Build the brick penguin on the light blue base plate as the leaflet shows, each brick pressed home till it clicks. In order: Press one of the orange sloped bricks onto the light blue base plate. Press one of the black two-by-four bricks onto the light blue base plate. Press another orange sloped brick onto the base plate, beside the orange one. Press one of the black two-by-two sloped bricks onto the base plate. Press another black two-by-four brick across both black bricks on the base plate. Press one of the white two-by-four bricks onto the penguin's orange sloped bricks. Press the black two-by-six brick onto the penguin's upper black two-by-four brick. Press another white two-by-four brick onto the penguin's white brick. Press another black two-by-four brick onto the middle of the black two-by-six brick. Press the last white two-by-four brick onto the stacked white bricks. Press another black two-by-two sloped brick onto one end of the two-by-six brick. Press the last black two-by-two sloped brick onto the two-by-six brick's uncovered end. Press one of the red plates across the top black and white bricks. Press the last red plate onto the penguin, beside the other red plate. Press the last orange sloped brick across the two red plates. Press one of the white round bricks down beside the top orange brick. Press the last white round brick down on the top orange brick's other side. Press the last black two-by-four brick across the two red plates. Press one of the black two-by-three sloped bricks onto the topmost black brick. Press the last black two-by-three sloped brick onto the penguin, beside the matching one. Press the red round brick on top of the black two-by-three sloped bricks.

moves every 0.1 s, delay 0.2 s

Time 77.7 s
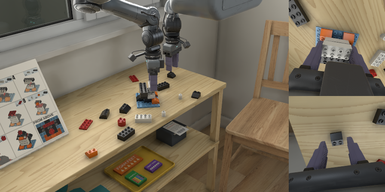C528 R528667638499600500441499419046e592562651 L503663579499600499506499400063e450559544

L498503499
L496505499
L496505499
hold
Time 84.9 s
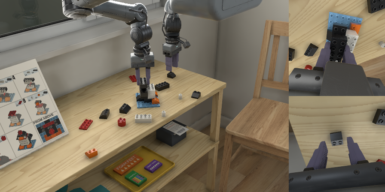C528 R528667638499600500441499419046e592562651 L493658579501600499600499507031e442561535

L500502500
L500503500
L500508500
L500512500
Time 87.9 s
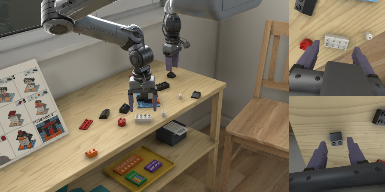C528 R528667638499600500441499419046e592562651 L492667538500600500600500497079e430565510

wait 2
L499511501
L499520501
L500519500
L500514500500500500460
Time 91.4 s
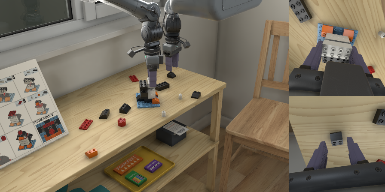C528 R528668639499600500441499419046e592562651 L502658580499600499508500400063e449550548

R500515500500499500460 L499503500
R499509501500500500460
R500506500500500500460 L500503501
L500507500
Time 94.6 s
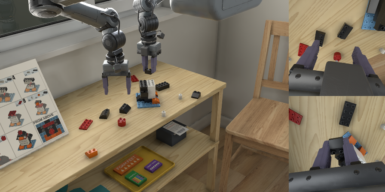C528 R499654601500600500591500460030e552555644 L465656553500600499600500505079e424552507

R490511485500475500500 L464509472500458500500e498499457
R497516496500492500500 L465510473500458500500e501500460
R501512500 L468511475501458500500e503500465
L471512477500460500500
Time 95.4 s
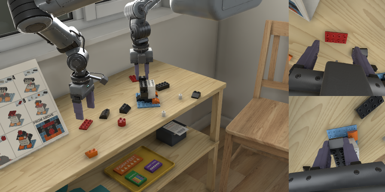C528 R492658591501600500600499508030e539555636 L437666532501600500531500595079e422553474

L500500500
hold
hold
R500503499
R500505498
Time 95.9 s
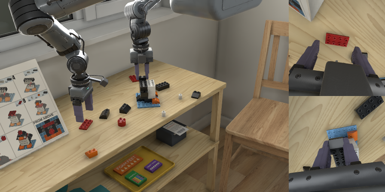C528 R492658592501600500600499507030e539555636 L436668532500600500527500596079e422554474

R500504498
R500503499
R500503500
R500503500
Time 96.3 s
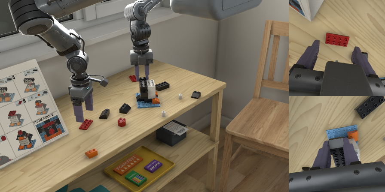C528 R492659591501600500600499508030e539556635 L436668532500600500527500596079e422554474

R500504500
R500506500
R500506500
hold
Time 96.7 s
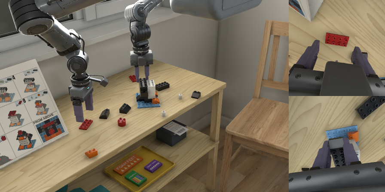C528 R492661591501600500600499508030e539557635 L437668532500600500527500596079e422554474

hold
R501502500
R501501500500500500510
hold
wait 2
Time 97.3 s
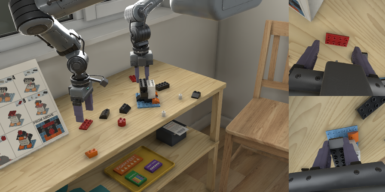C528 R492661591501600500600499508030e539557635 L436668532500600500527500596079e422554474

R500498500
R500487500
R503477499500501500506
R522480498500508500500
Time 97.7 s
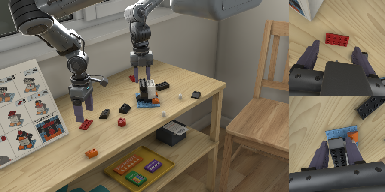C528 R492661591501600500600499508040e539557635 L437668532500600500527500596079e422554474

R543489497500515500500
R555497495500516500500
R557503494500516500500e531508516
R556507494500516500500e531509514
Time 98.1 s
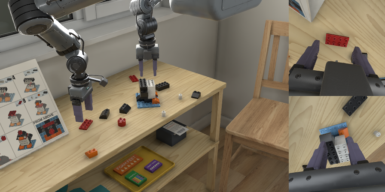C528 R501653590501600500600499496046e545555641 L436667532500600500527500596079e422554474

R556509495500515500500
R557511495500515500500
R555514495500515500500
R547517495500514499500
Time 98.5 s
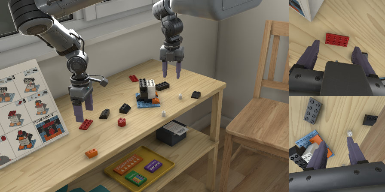C528 R527655587500600500596500472046e560559647 L436668532500600500527500596079e422554474

R537519496500512499500
R522520498500507500500
R509517499500503500500
R502510500500502500500
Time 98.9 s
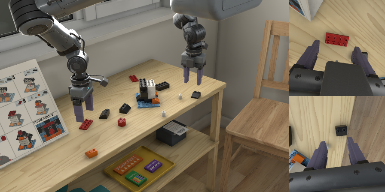C528 R548663584500600500588500452046e576566648 L437667532500600500527500596079e422554474

R500503500
hold
hold
R499510500e499502499
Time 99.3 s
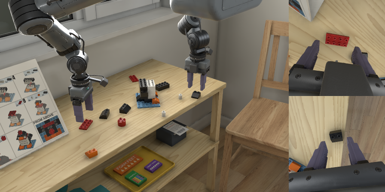C528 R550667584500600500586500449046e579569647 L436667532500600500527500596079e422554474

R499520500e500506497
R499520500
R500515500500500500460
R500510500499500500460
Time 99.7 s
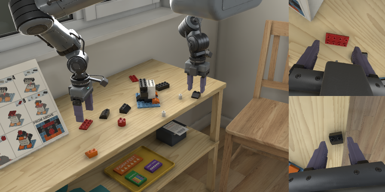C528 R550672584500600500586500449046e579570646 L436668532500600500527500596079e422554474

R500506500499500500460
R500502500500500500460
R500501500
hold
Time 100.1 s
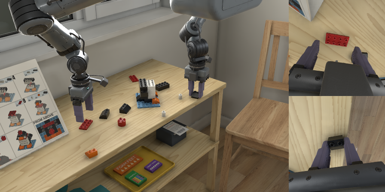C528 R550677584501600500586499449034e580572645 L437668532500600500527500596079e422554474

hold
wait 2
R497488499500498500500
R492475497500496500500
R476470492500492500500e468490498
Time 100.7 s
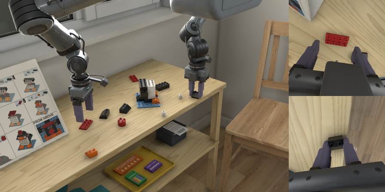C528 R550676584501600500586499449030e580572645 L437668532500600500527500596079e422554474

R461469486500487500500e449490491
R451471483501485500500
R449474481500485499500e439482481
R448477481500485499500e439474479
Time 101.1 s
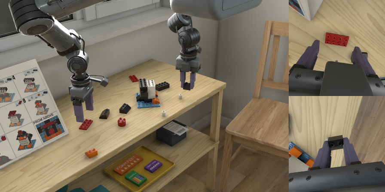C528 R537663580500600499593500463030e567568645 L436668532500600500527500596079e422554474

R447480482500485500500e442467475
R446484481500485500500e451471473
R447488481500484500500e462482471
R453498482500485500500
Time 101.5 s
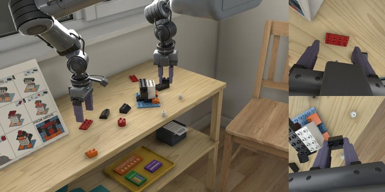C528 R513653572501600500599499486030e540557636 L436667532500600500527500596079e422554474

R463508486500487500500
R480515492500492501500
R494518498500497501500
R500512501
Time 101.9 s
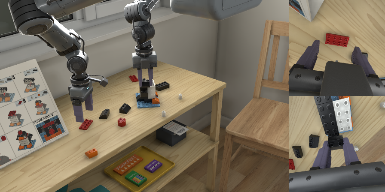C528 R494654565502600500600498507030e526553624 L436667532500600500527500596079e422554474

hold
hold
R500503502 L499512500
R500505504 L499524500
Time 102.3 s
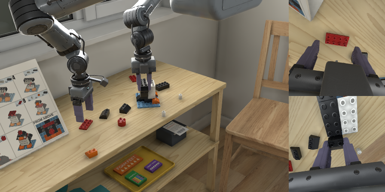C528 R494658565501600500600499508030e526556622 L436668532500600500527500596079e422554474

R500505503 L501523501
R500503501 L500516500500500500460
R500502499 L499510500500500500460
R500502499 L500505500500500500460
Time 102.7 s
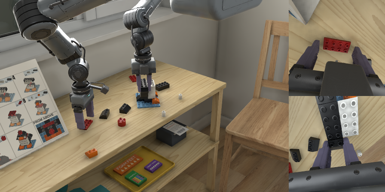C528 R494659566501600500600499508030e526556622 L437675532501600500527500596079e424558476

R500504500 L500502500
R500507500 L500502500500500500460
L500501500500500500460
L500501500500500500490
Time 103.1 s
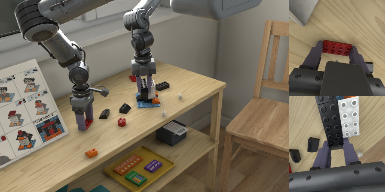C528 R494661566501600500600499508030e526557622 L436678532500600500527500596063e424560477

L500501500500500500490
L500501500500500500490
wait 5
R500502500
R500501500499500500510
hold
R500500500
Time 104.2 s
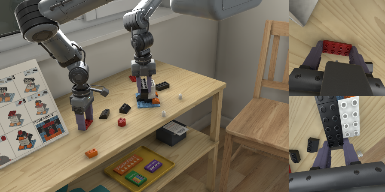C528 R494661566501600500600499508030e526557622 L436678532500600500527500596063e424560477

hold
hold
hold
R500498500 L501499499
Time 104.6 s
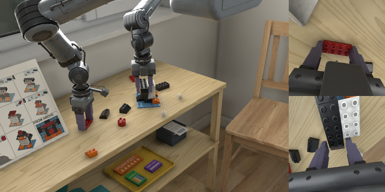C528 R494661566501600500600499508040e526557622 L436678532500600500527500596063e424560477

R500485501500502500500 L502489500500502500500e497492499
R499473506500506500538 L504477504500505500500e495486498
R493476528501518500500 L517471515500513500500e495489507
R489486551500529500500 L533472526500521500500e495493521
R489495563500533500500 L542476533500524500500e497498533
